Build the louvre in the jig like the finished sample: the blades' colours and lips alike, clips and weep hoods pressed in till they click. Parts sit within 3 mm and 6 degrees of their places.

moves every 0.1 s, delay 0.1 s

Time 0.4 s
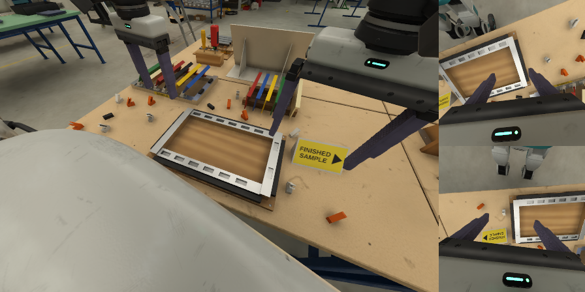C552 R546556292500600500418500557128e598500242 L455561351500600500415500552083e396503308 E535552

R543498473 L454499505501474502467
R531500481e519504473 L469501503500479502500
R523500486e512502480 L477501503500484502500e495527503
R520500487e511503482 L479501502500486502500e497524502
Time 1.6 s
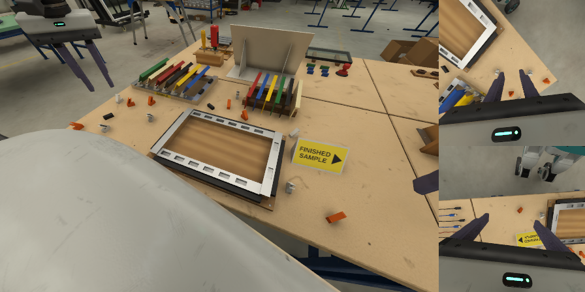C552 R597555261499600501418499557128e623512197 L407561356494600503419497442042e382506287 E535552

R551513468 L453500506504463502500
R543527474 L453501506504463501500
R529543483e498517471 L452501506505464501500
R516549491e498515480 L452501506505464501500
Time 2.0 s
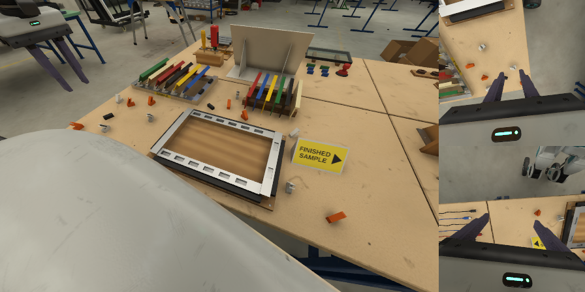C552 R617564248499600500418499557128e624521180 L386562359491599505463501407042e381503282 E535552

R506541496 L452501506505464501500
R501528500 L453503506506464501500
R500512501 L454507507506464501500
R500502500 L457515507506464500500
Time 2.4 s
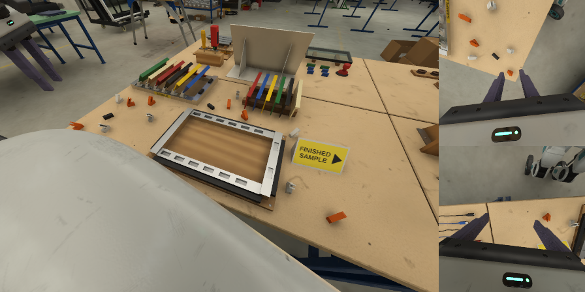C552 R619579247500600500418500557128e623526173 L365563361487599506517509402042e381503282 E535552

L463526507507464500500
R500500500 L470535506507464500500
L479542506507464500500
L486548506507467500500e499509507
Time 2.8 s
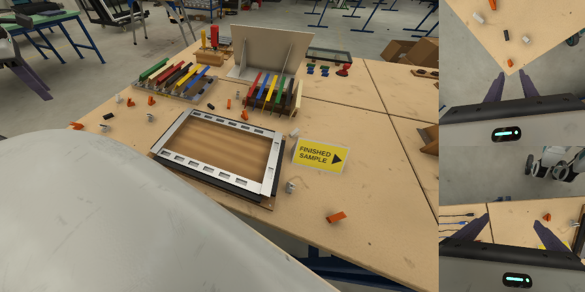C552 R619579247500600500418500557128e624527173 L350575363484598508567516427042e381507286 E535552

L489553506506473500500
L490550505504481500500
L493540505502490500500
L496525503
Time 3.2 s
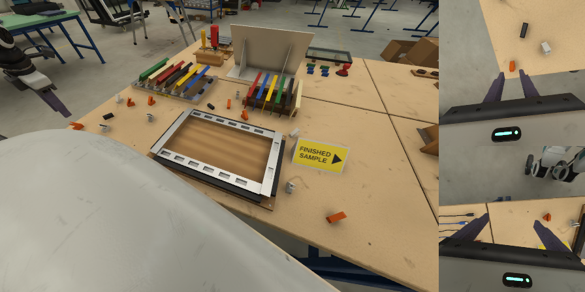C552 R619579247500600500418500557128e624527173 L345597366482598508588520457042e381513290 E535552

L499510501
hold
hold
L500500500
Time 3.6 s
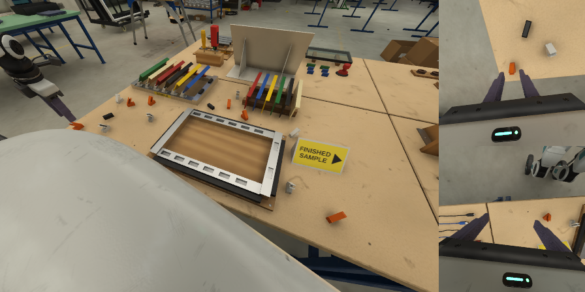C552 R619579247500600500418500557128e623527173 L344601366481598509588520458042e381516292 E535552

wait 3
L498509501
L497519502501500500500
L497523502
L496522502
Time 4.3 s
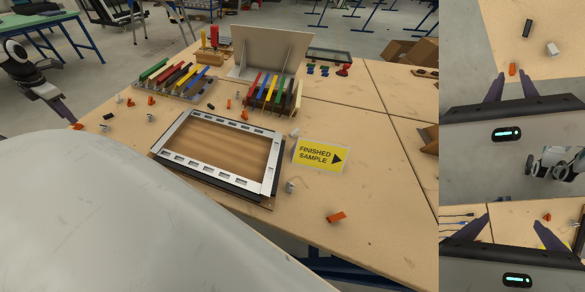C552 R619579247500600500418500557128e623527173 L343605367482598509588520458042e381518293 E535552

L496519502
L497516502
L498509501500500501500
L499503500
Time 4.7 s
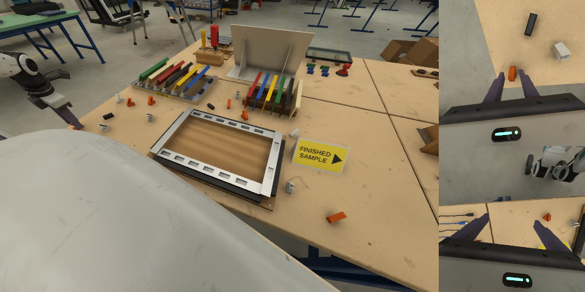C552 R619579247500600500418500557128e624527173 L342614367482598509588521458042e381522296 E535552

hold
L500499500500500500460
L500500500500500500460
L500500500500500500460
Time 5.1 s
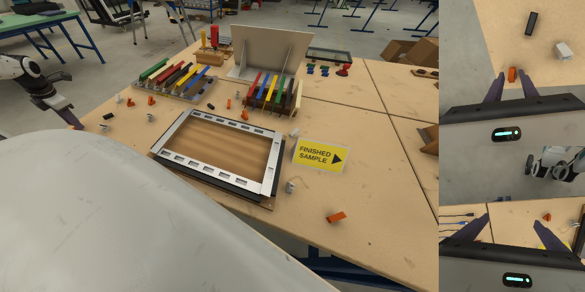C552 R619579247500600500418500557128e623527173 L342614368481598509588521458042e381522296 E535552

L500500500500500500460
hold
hold
hold
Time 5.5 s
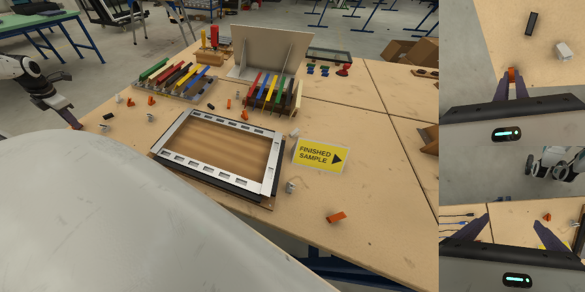C552 R619579247500600500418500557128e623527173 L342614368481598509588521458016e381522296 E535552

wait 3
L501486500500501500500
L504471500499504500500
L517464501497514501500
L532467503495525501500
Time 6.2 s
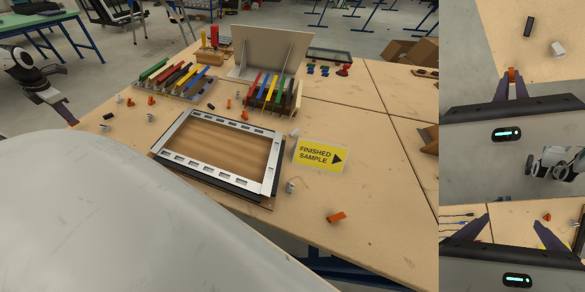C552 R619579247500600500418500557128e624527173 L343606368481598509586521453016e381520294 E535552

L537478504493532501500
L536490504492535501500
L534498505493536501500
L534500504493536501500
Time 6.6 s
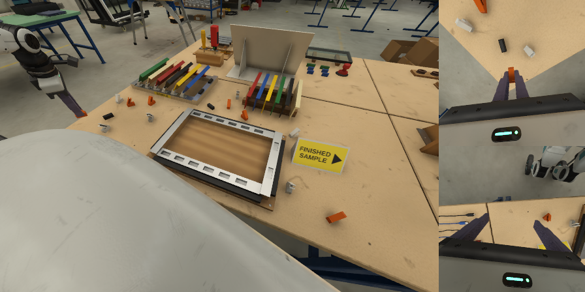C552 R619579247500600500418500557128e624527173 L359598369483598508552516416016e381515291 E535552

L534500504493536501500
L533500504493536501500
L533501504494536501500
L534501504494537501500
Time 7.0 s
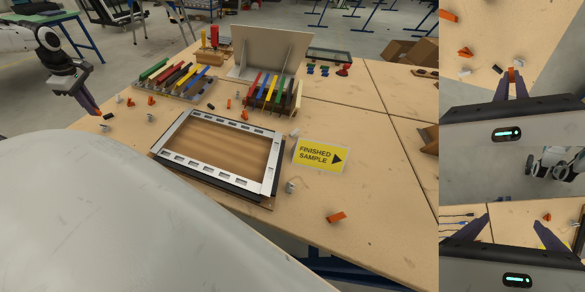C552 R619579247500600500418500557128e624527173 L373598371485599507500507400016e381516293 E535552

L534500504494537501500
L533500504494536500500
L533501504494536500500
L533500504495536500500
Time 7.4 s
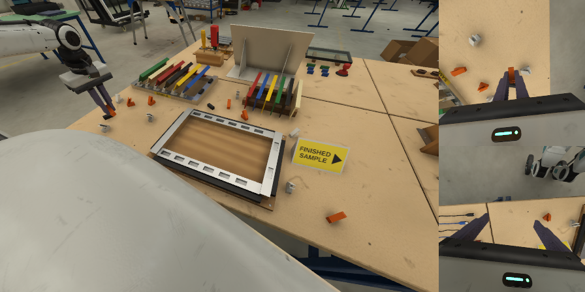C552 R619579247500600500418500557128e623527173 L388598373488599506446499416016e382519296 E535552

L534500504496536500500
L534500504496537500500
L533500504495537501500
L533500504495536501500
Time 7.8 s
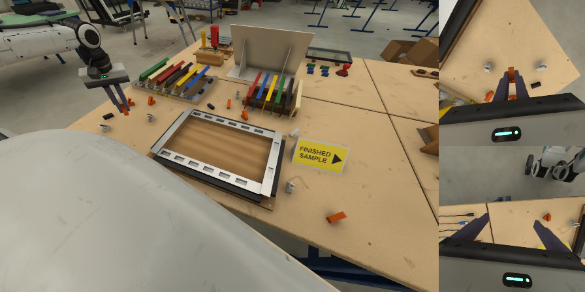C552 R619579247500600500418500557128e623527173 L403598375490599505410493458016e383524300 E535552

L533501504496536500500
L533501504497537499500
L534500504497537500500
L534500504497537500500
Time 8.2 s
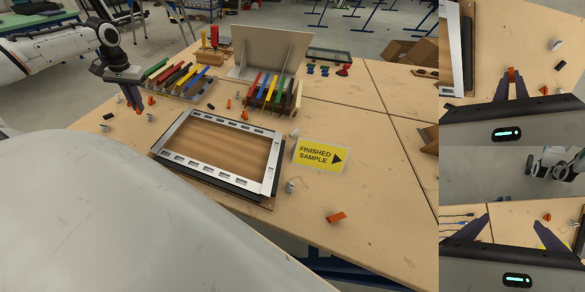C552 R619579247500600500418500557128e624527173 L418598377493600504401492513016e387531307 E535552

L533500504497537500500
L533500504497537500500
L534500504497537500500
L534500504497537499500
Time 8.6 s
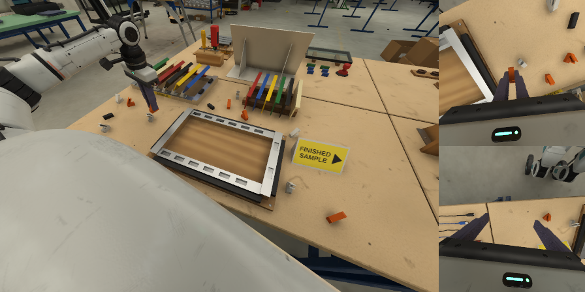C552 R619579247500600500418500557128e624527173 L433598378495600503424494564015e393541314 E535552

L533500504498536499500e519511515
L533501504499536500500
L534501503499537499500
L534501503498537499500
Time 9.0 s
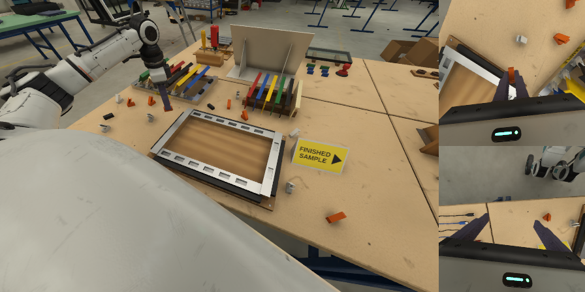C552 R619580247500600500418500557128e624527173 L447598380497600502469497595015e402547321 E535552

L536500505499537499500
L540500505499536499500
L545503505499530499500
L545507506500522499500
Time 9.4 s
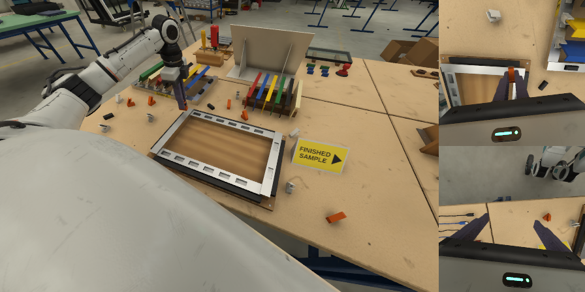C552 R619580247500600500418500557128e624527173 L464599382499600500523500597015e414551328 E535552

L531513504501512500500
L514516502
L503511501
L500504500
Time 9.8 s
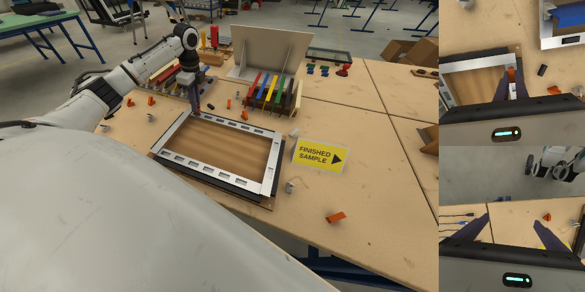C552 R619580247500600500418500557128e623527173 L475604384499600501538499592015e424554332 E535552

hold
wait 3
L500500500499500500500
hold
hold
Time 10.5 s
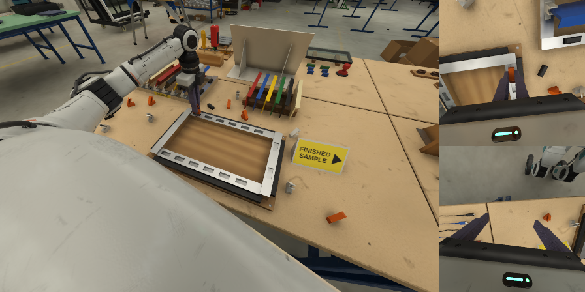C552 R619580247500600500418500557128e624527173 L475604384500600501538500593015e424555331 E535552

hold
L500501500501500500500
L499503500501499500500
L499505500
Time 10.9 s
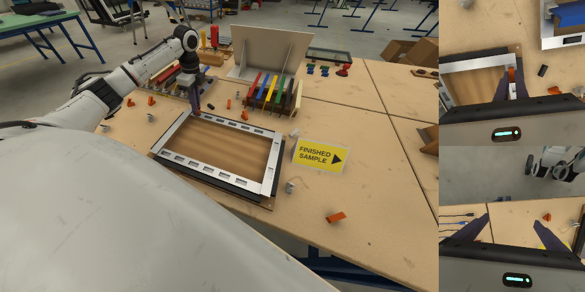C552 R619580247500600500418500557128e623527173 L475605384499600501538499593015e424555331 E535552

L501505499
L501506499
L500507500
L500509500
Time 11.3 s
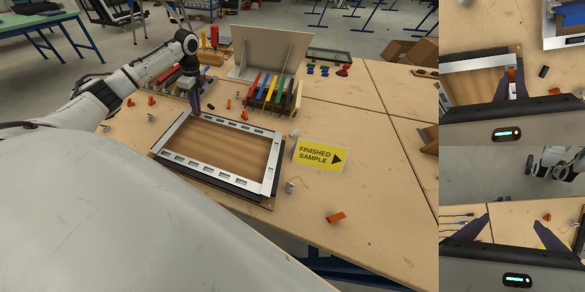C552 R619580247500600500418500557128e623527173 L475607384500600501537499593015e424556331 E535552

L500509500
L500509500
L500510500
L500511500500500500500
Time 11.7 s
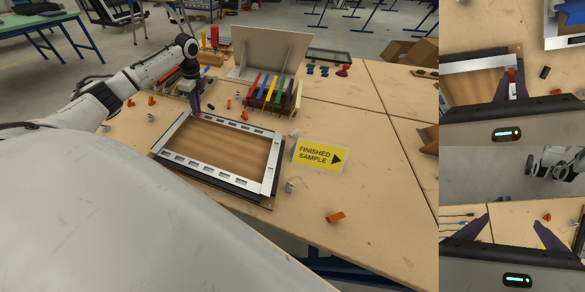C552 R619580247500600500418500557128e623527174 L475609384500600502537499593015e423557331 E535552

L500510500
L500504500
L500499500
L500496500
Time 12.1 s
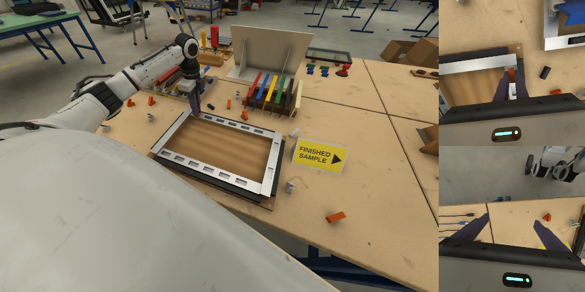C552 R619580247500600500418500557128e623527173 L475609384500600501537499593015e423556331 E535552

L500494500
hold
hold
hold
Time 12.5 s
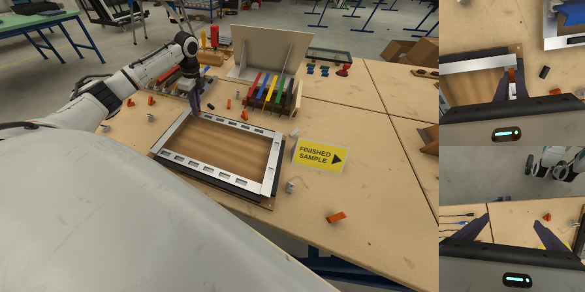C552 R619580247500600500418500557128e623527173 L475608383500600502537499593015e423556330 E535552

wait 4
L500501500
L500504500500500500514
hold
L500501500
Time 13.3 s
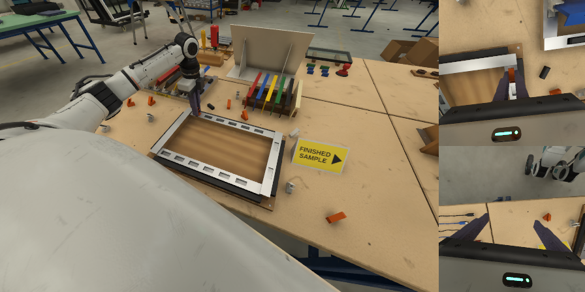C552 R619580247500600500418500557128e624527173 L475609384500600501537499593015e423556330 E535552

hold
hold
hold
hold
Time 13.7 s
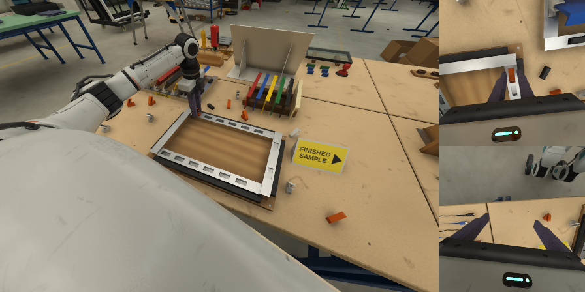C552 R619580247500600500418500557128e624527173 L475609384500600501537499593029e423556331 E535552

hold
L500488500
L501476498
L508470491500502499500
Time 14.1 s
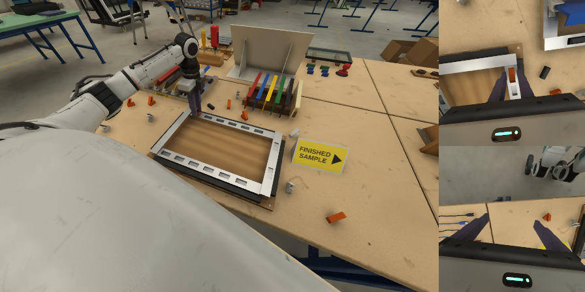C552 R619580247500600500418500557128e624527173 L475608384500600502537499593029e423556331 E535552

L517472481500505499507e500486504
L529480469501512498500e497484503
L537490460502519497500e498493501
L542497455503524497500
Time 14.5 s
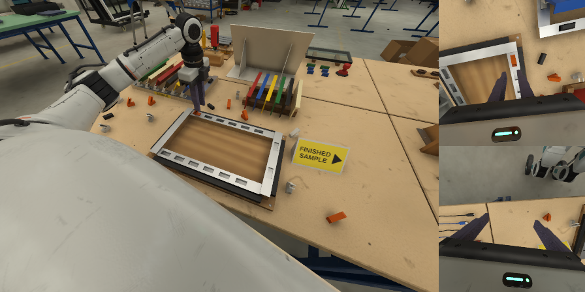C552 R619580247500600500418500557128e623527173 L483596376502600503545497589031e423550332 E535552

L544500454503526497500
L544501454504527496500
L543501454504526496500
L543500454504526497500
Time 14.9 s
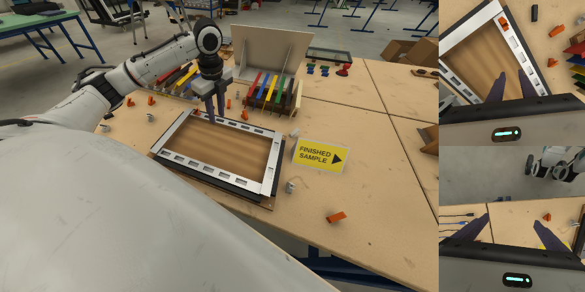C552 R619579247500600500418500557128e623527173 L501595356508599508575489565036e427552333 E535552

L543500454505526497500
L543500455506526497500
L543499455507526497500e534496505
L543499455507526498500e538490505
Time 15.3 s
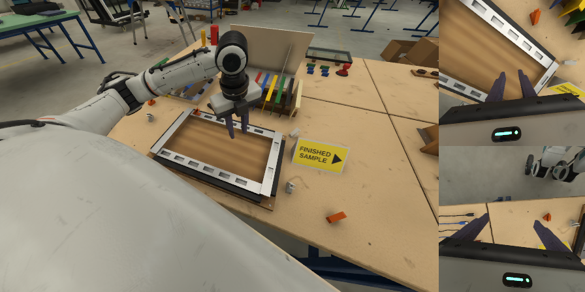C552 R619579247500600500418500557128e624527173 L520595336516598511594481530036e440556335 E535552

L543500455507526498500e543495501
L543500455508525498500e547499497
L543500455508524498500
L541502456507520499500
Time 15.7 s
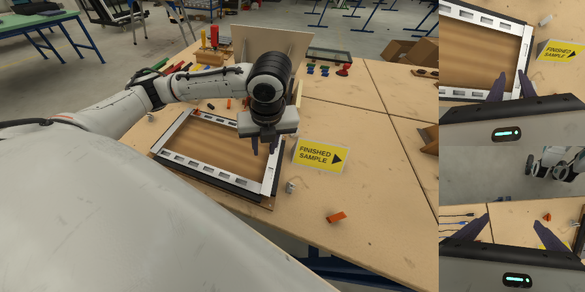C552 R619579247500600500418500557128e624527173 L539595316523596516597478489036e459553336 E535552

L537504460505514499500
L527510472503507499500
L516513485501503499500
L507510494
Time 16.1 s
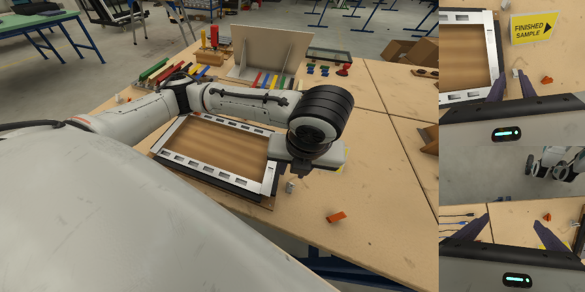C552 R619579247500600500418500557128e623527173 L555597300528594518592480466036e478553331 E535552

hold
hold
hold
hold
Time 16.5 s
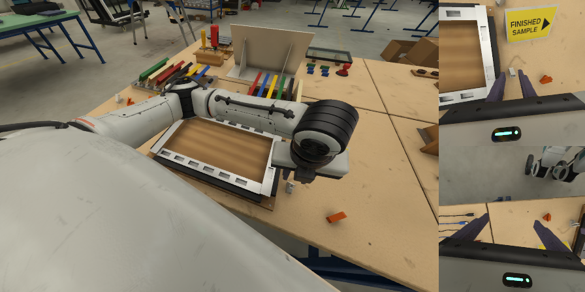C552 R619579247500600500418500557128e624527173 L557600298528594518592479466036e479554330 E535552

hold
hold
L503501499493501512500
L505501497487502522500e529479491
L506504496487501520500e527480490
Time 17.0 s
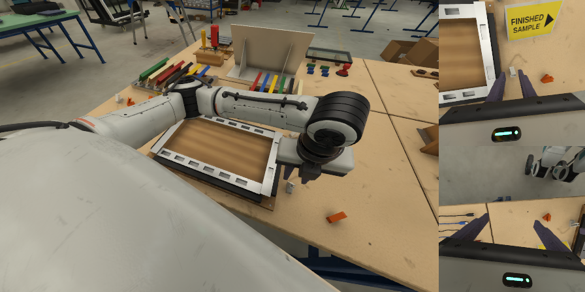C552 R619579247500600500418500557128e624527173 L558600298517598511593487466036e482554329 E535552

L504508498491501513500
L501506499496501507500
L500502500499500502500
hold
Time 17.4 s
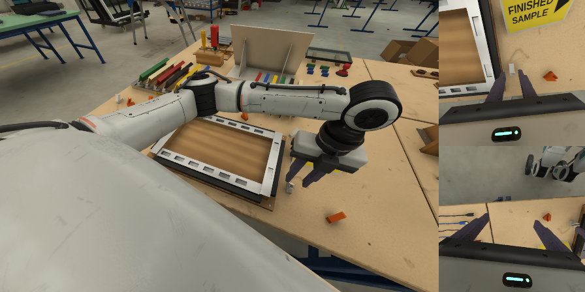C552 R619580247500600500418500557128e624527173 L559603297499600499594501465036e491549325 E535552

hold
hold
hold
hold
L500514500
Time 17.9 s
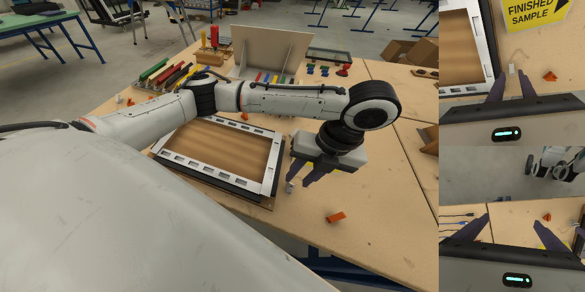C552 R619580247500600500418500557128e623527173 L559603297500600499594500466036e491549325 E535552

L500527500501500500500
L500529500
L501524500
L500514500
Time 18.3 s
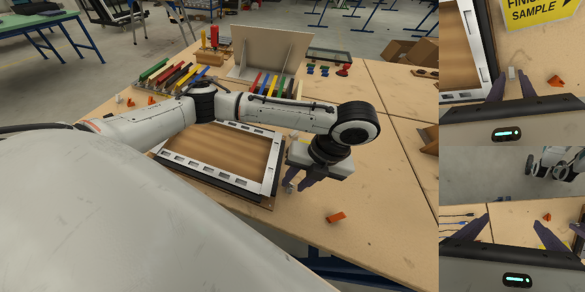C552 R619580247500600500418500557128e623527173 L559613297499600500594501466036e490553324 E535552

L500504500
L500500500
L500500500500500500464
hold
hold
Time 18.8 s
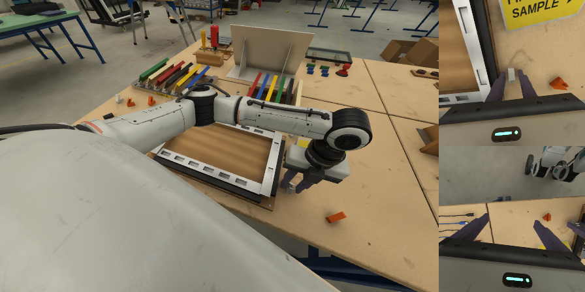C552 R619580247500600500418500557128e623527173 L559615297500600500594501466036e490555324 E535552

hold
hold
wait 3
L499484500
L494469502500498500500
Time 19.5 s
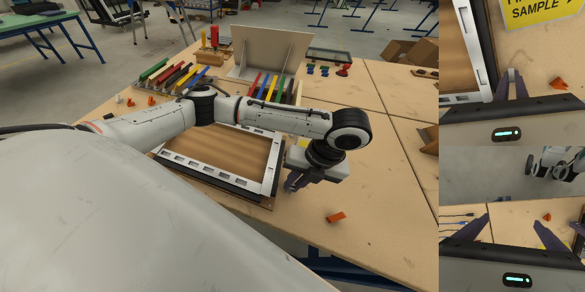C552 R619580247500600500418500557128e623527173 L559615297500600500594501466015e490555324 E535552

L478463507500491500500e484475516
L461466512500484500500e466468525
L447478515499477500500e452474526
L439492517499473501500e445490521
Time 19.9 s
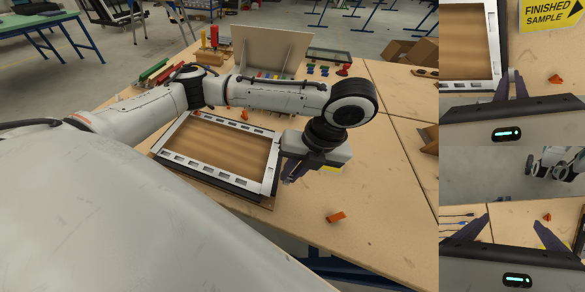C552 R619580247500600500418500557128e623527173 L550600300501600501598499478015e482545330 E535552

L437499518499472501500e438501516
L437501518499472502500e438501510
L437501518499472502500
L437500517499471501500
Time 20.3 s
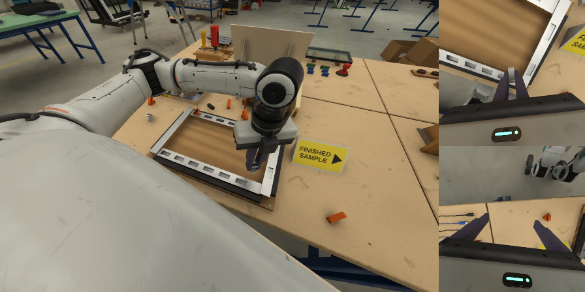C552 R619579247500600500418500557128e624527173 L523598307501600501598499519015e455543338 E535552

L437501518500471501500
L437501518500472501500
L437501518499472501500
L437500518499471501500
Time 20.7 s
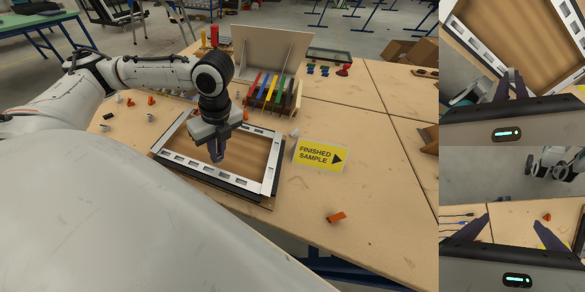C552 R619579247500600500418500557128e624527173 L496598315501600501581499558015e424542334 E535552

L437500518499472501500
L437501517500474501500
L440503517500479501500
L447506515500485501500
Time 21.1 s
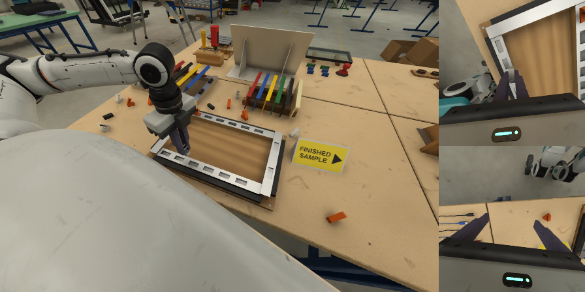C552 R619579247500600500418500557128e624527173 L469598323501600500551500586015e394536315 E535552

L465513510
L484517505501498501500
L495512502
hold
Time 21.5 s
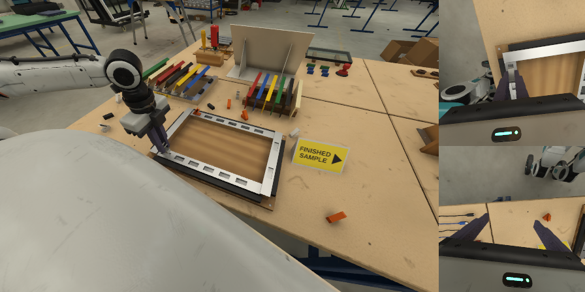C552 R619579247500600500418500557128e624527173 L453603327500600500538500592015e383531300 E535552

hold
hold
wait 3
L499502500499499500500
L498505500499497500500
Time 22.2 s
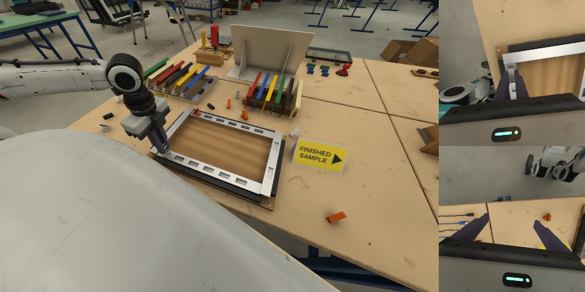C552 R619579247500600500418500557128e623527173 L452604327500600500538500592015e383531300 E535552

L500506500
L501506500
L501506500
L500507500
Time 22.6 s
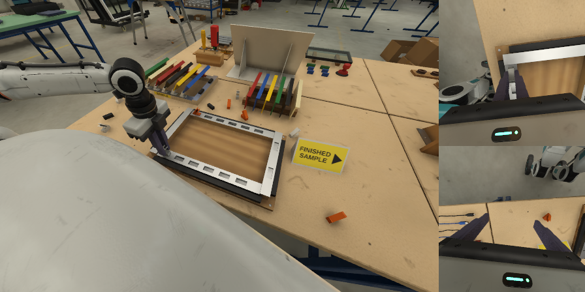C552 R619579247500600500418500557128e623527173 L452607327500600499536501593015e383531301 E535552

L500509501
L500510500
L500510500
L500512500
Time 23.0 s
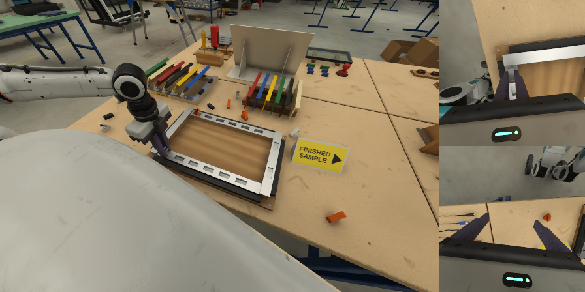C552 R619579247500600500418500557128e623527174 L452609328500600500536500593015e383531301 E535552

L500512500
L500511500
L500506500
L500501500
L500498500
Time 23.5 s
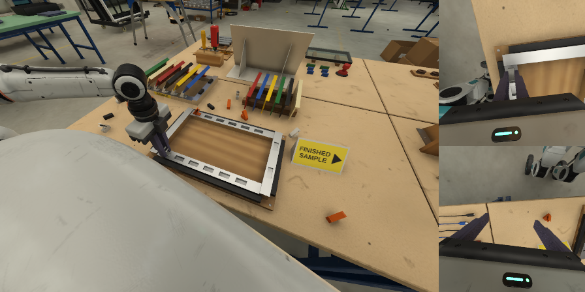C552 R619580247500600500418500557128e623527173 L452609328500600500536500593015e383531301 E535552

L500496500
hold
hold
hold
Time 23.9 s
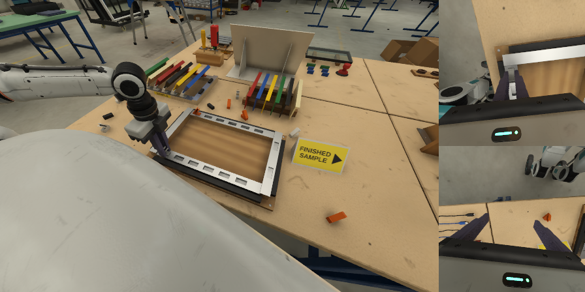C552 R619579247500600500418500557128e624527173 L452609327500600499536501593015e383531301 E535552

hold
L500498500
hold
hold
L500501500
L500503500500500500514
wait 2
